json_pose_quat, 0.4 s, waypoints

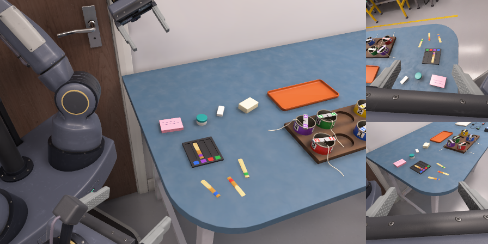R 444 -47 1035, -2 91 -41, 100 3 2, 110. L 186 376 1091, 77 -26 -59, -52 -79 -34, 92. Camera 652 -242 1466, -38 65 -66, 86 51 0
{"right": {"position": [0.444, -0.047, 1.035], "rotation": [0.385, -0.582, -0.604, -0.385], "gripper": 0.110}, "left": {"position": [0.186, 0.376, 1.091], "rotation": [0.024, -0.828, 0.327, -0.454], "gripper": 0.092}}

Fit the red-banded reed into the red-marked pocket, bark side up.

{"right": {"position": [0.444, -0.047, 1.036]}, "left": {"position": [0.319, 0.326, 1.031], "rotation": [-0.138, -0.832, 0.354, -0.404], "gripper": 0.024}}
